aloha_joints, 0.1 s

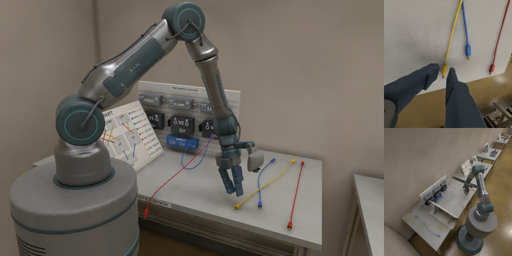R joints 39 43 116 -52 22 -153, 383 -374 57, -9 -30 -95, -26 -91 32, 20. Torso joints 235. Base. Camera -507 -625 593, 85 43 -31, 46 -89 3
[0.672, 0.753, 2.022, -0.912, 0.383, -2.677, 0.22, 0.235, 0.000, 0.000, 0.000]

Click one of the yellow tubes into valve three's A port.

[0.676, 0.765, 2.020, -0.936, 0.372, -2.672, 0.22, 0.235, 0.000, 0.000, 0.000]
